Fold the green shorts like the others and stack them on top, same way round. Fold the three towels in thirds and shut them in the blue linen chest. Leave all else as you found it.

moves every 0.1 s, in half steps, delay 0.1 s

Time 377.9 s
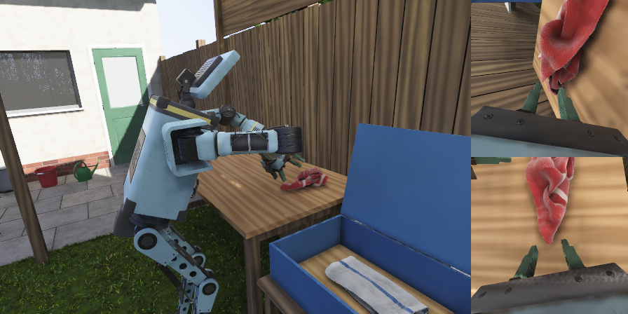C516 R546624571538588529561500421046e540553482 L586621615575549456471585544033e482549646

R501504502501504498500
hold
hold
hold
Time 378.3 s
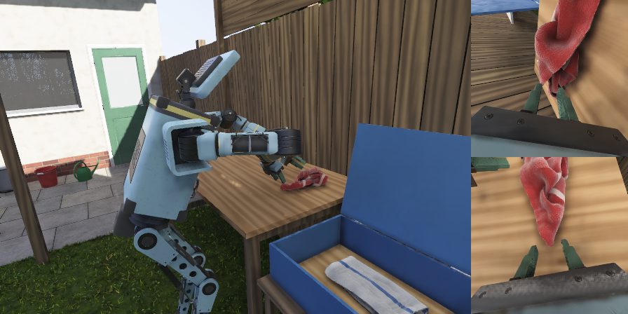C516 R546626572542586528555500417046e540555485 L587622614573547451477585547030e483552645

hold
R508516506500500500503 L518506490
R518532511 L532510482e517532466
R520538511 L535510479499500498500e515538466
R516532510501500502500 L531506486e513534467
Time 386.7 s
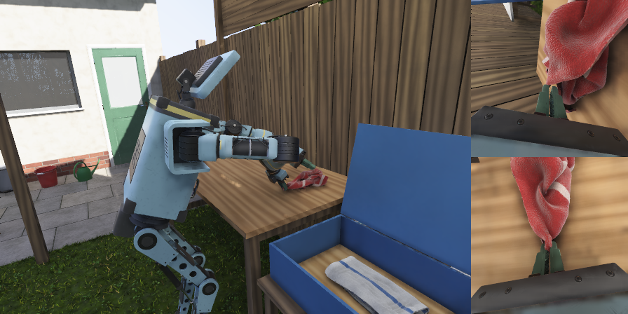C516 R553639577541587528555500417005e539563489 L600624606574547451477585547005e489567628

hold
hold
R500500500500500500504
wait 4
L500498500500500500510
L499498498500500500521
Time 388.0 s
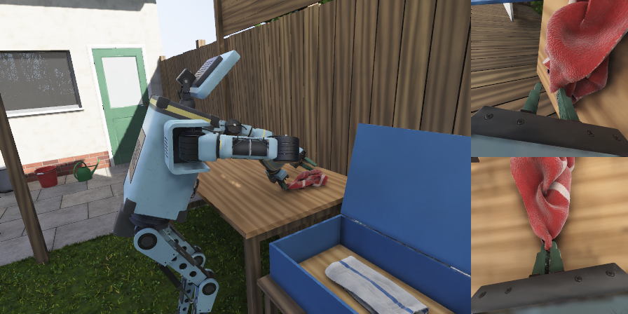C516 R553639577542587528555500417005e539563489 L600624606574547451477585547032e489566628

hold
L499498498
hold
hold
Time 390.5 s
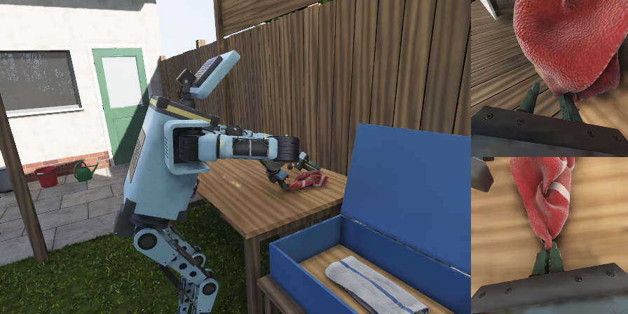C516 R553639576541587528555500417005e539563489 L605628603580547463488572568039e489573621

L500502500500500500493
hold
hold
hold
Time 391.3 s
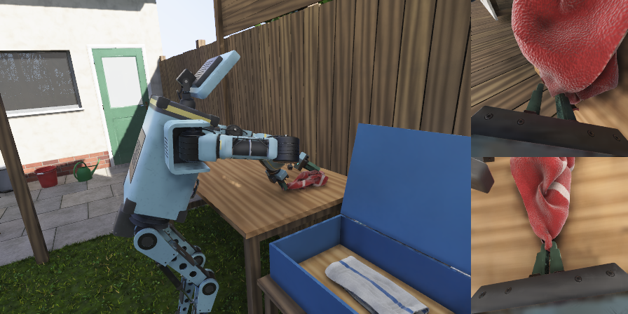C516 R553639576542587528555500417005e539563489 L605628603580547463488572568025e489573621

hold
L500502500500500500494
hold
L498502501
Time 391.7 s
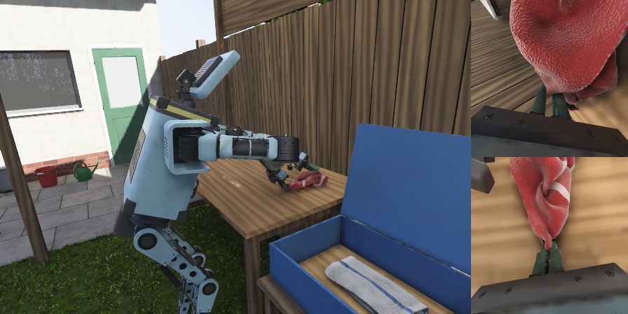C516 R553639576542587528555500417005e539563489 L605629603580547463488572568013e489574620

hold
hold
hold
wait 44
L500500500500500500495
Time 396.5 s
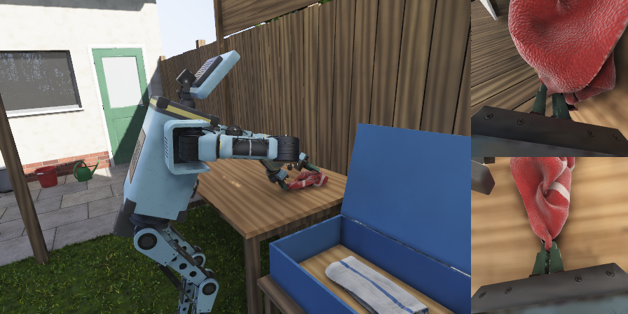C516 R553639576542587528555500417005e539563489 L605629604580547463488572568013e489574621

hold
hold
L500502500
L500502500500500500497
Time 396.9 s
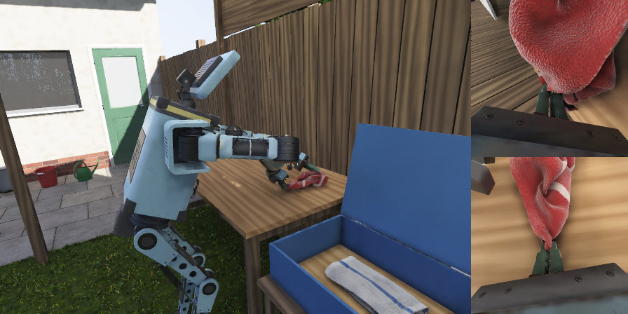C516 R553639576542587528555500417005e539563489 L605629604580547463488572568006e489574621

hold
hold
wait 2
L498500501500500500504
hold
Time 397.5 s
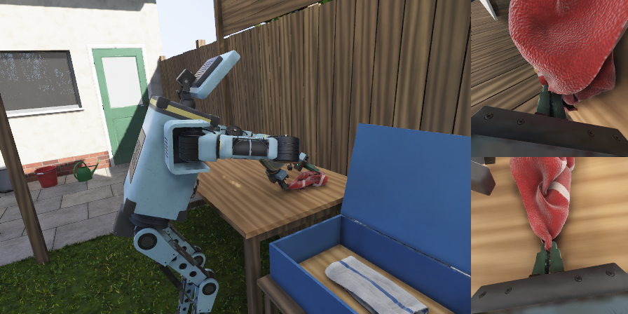C516 R553639576542587528555500417005e539563489 L605629604580547463488572568003e489574621

L500500500
hold
hold
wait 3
R500496500 L497496503
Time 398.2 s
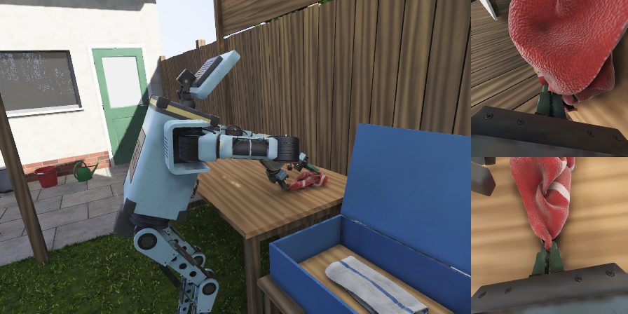C516 R553639576542587528555500417005e539563489 L604629603580547463488572568003e489573621

R499490498 L491492505
R498484499 L488486508
R498480501 L485484507
R498478501500502500500 L485482507
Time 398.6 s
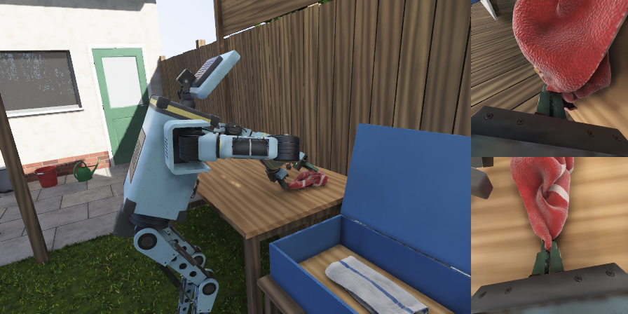C516 R552637576542587528555500417005e539562489 L603628604580547464488572568003e489569627

R498476499500500500500 L485480505
R495472497499494502500 L483476505497494505500
R494468495497488505500 L480474510497486511500
R496464493495486506500 L476472511496482516500
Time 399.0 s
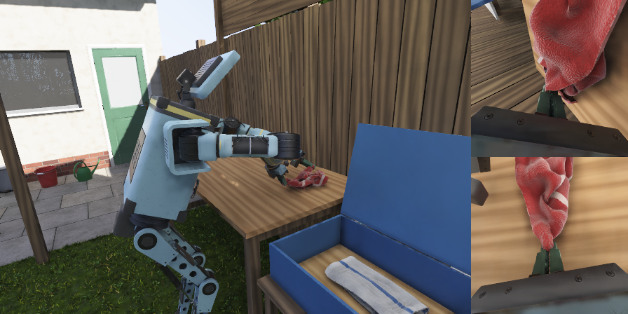C516 R552631576541587528557500418005e540559487 L599623606580548465486573567003e487562636

R495460491495486506500e501464483 L474468512494482516500
R495454489495484506500e500460485 L473462514494482516500
R497452489495486506500 L471462515496482516500
R497462490497490503500 L478468509498486513500
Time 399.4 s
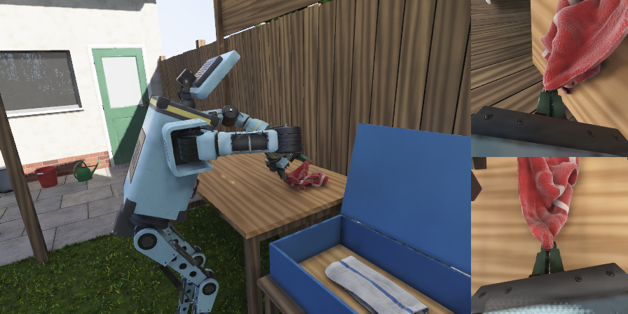C516 R551622574534589529566500424005e540551484 L594616609579556474469573561003e486546638

R498476492497494503500 L485478507498490509500
R498480494499494502500 L489484505500494506500
R501480496499494502500 L489484505499494504500
R499480496499494502500 L489482503499494504500e492474500
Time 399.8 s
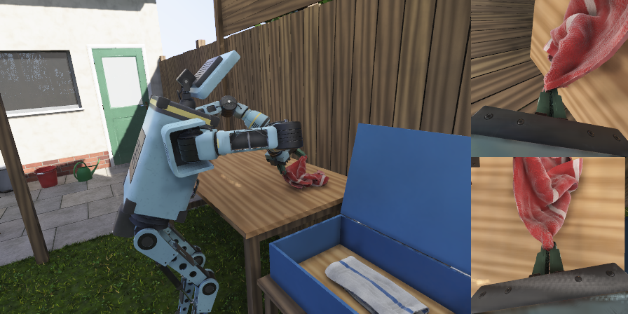C516 R550616572530591529570500429004e540547481 L590610611577561480459571557003e485533635

R499482496 L489486503500494506500e494482502
R499490498 L492492502499496504500e496488501
R499498498
R500498500500498500500
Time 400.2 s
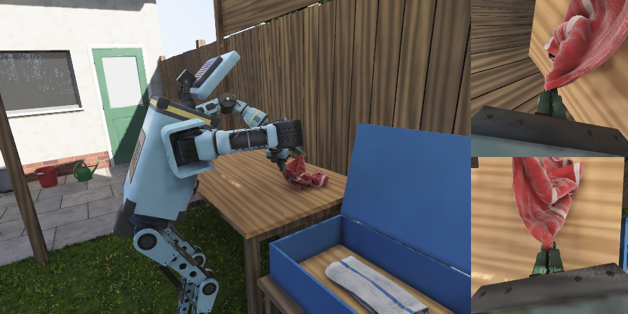C516 R550612571528591529572500431004e539546479 L588608611576563482455570556003e484530636

hold
hold
hold
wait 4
R499488496498494501500e499500498 L489488505498492507500e494482500
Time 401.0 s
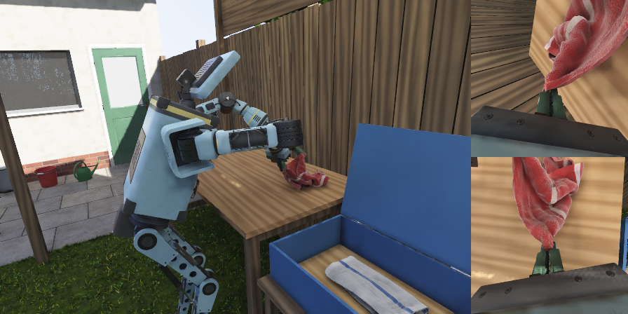C516 R550612571528591530572500431004e539545479 L588607611576563482455570555003e484529636

R496476493494488502500e498480492 L478478511497486511500e487468504
R493468492495484504500e496472493 L472472511496484514500
R493464492493480504500e496474493 L466472510495480518500
R495460491493480506500 L464464511496478520500e476474526
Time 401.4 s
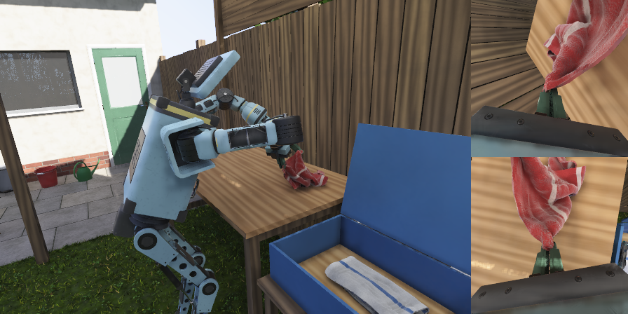C516 R549607570524593529579499438004e539542478 L584602614572568488444567548003e482524637

R495458491492478507500 L460464512496476520500e472480533
R493456492491478505500 L460460512495476518500e475480528
R494456493493478504500 L460460512494476521500e476482524
R494458493493478504500 L462462511494476521500e477486521
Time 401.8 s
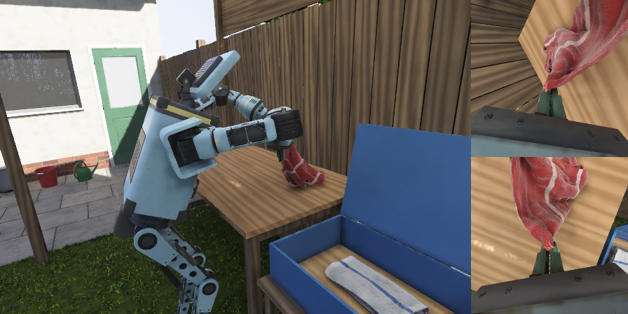C516 R548597568516595526588499452004e538537476 L575594617563578498427560533003e476518642

R494458493491478505500 L461464510496478520500e479490521
R494456495491478505500 L460460512495478518500e484490517
R495456497493478504500 L458460513495478518500e480490518
R495456497492478502500 L458462513495478518500e482494518
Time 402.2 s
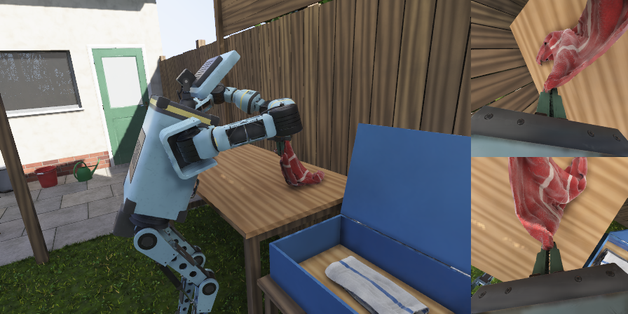C516 R547588567508597522595500468004e537533477 L566585619550586505414549517003e471515647

R495456497492478500500 L458460513495478518500e484494515
R496454499492478500500 L455460511495480518500
R496456499492478500500 L455460511496480516500
R496456499494478500500 L455460511496480516500
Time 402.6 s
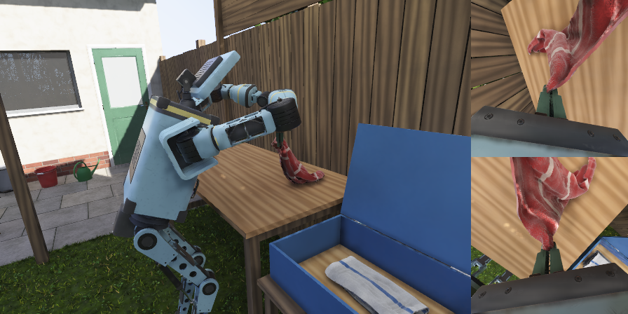C516 R546578566504598517599499484004e536529479 L557576622538592508407538501003e467513650

R496454499494478500500 L457462509495480518500
R497456497492478502500 L457460504495478518500
R497456497492478502500 L461458501495478518500e492494502
R495454497494480500500 L461458497496480516500
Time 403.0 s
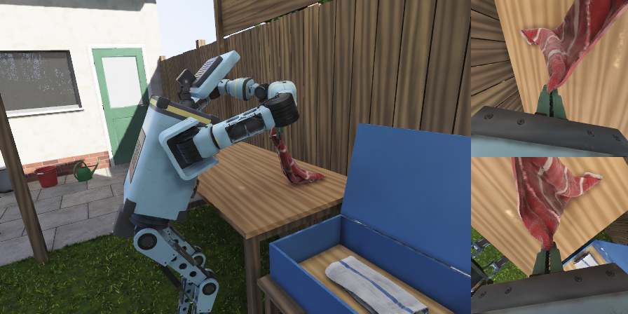C516 R545568566500599512600500501004e535525482 L547567623524596510405526484003e464508650

R497454497495484497500e489470514 L465460494495486512500
R497456497494486495500 L467456489496492507500
R496456495494486495500 L467456489496492507500e488488502
R498456492496488495500 L467456489496492507500e491496505
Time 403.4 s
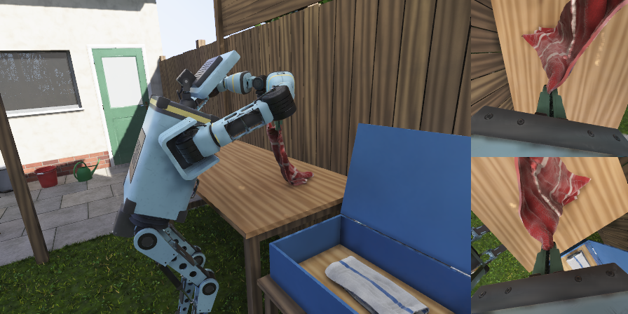C516 R544558565501600508599498513004e533520485 L539558622516598509405518474003e461506650

R500456492497488497500 L469456488496494507500
R498454492497488497500 L469454486495494506500
R495454491496488495500 L469454486495492506500
R495456489494486495500 L469456486496492507500
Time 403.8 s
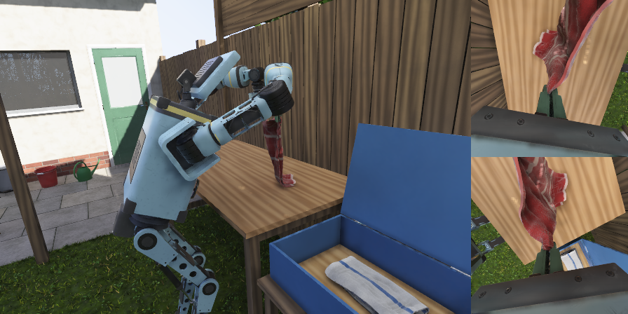C516 R544549564503600506598496521004e531515486 L533549619511599506406513469003e459504651

R495456489494486495500 L470454484496494507500
R493456492496488495500 L470454484495494506500
R491456490498492499500e485474505 L470456484497496505500e484478490
R486456489497496503500 L470456484497498505500e484476488
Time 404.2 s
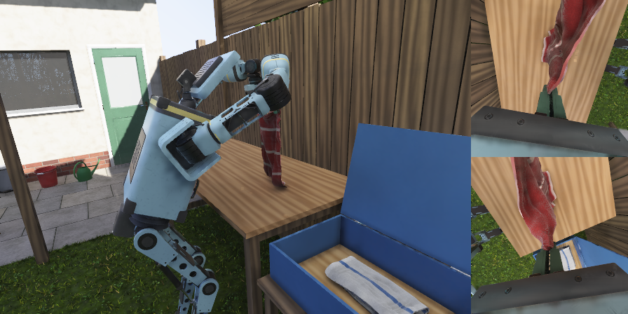C516 R543538561506600503595493531004e529511487 L526538615506600503407507463003e456500650

R484454488497496505500 L470456484497500505500
R482454489 L470456484497500505500
R480456487497496503500 L470456484497500505500
R477456486497496505500 L470454484497500505500
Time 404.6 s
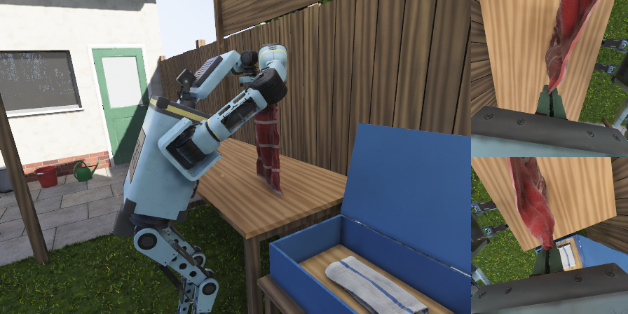C516 R539528559503600501594496534004e526506488 L519528612503600501407503463003e453496647

R475456485497496505500e481474499 L470456484
R477460486499496502500e475468495 L473460485499500504500
R485476492e484478494 L485476492
R497492497
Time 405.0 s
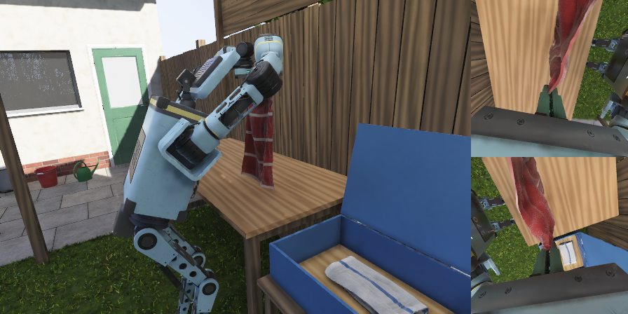C516 R534519556501600500593499536004e522500488 L513519609500600500407500463003e451492645

hold
L501502502
hold
hold
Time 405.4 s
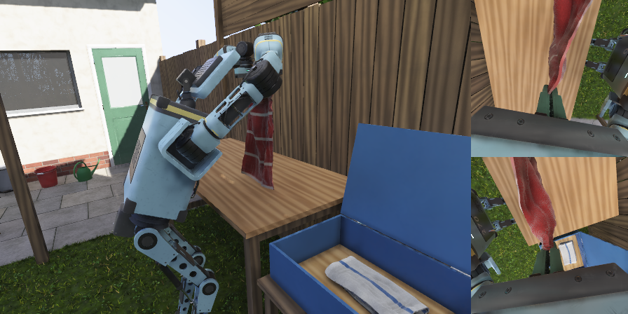C516 R534518555501600500593499536004e521499488 L513518609499600500407500463003e451492644

R498500501
R498500501 L498498501
hold
hold
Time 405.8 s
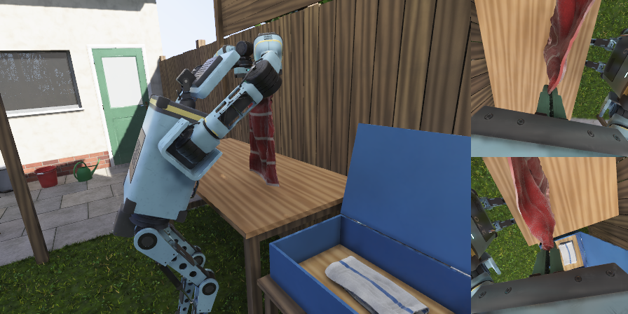C516 R534518555501600500593499536004e521499488 L513518609500600500407500463003e451492644

hold
hold
hold
hold
